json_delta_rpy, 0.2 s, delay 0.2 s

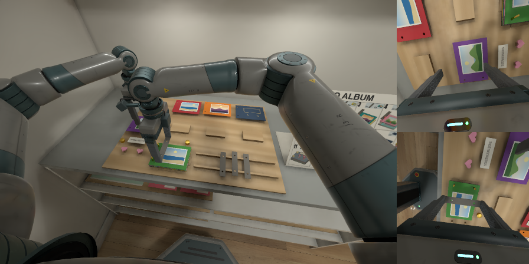R 453 198 79, 0 -1 -100, 100 0 0, 109. L 645 361 63, 0 -1 -100, -100 0 0, 128. Base. Head 9 47. Camera 135 15 530, 67 10 -73, 15 -99 0

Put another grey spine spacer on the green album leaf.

{"right": {"position": {"x": -0.1, "y": 0.5, "z": -0.1}, "grip": 0.78}, "left": {"position": {"x": -0.1, "y": 0.5, "z": -0.2}}}
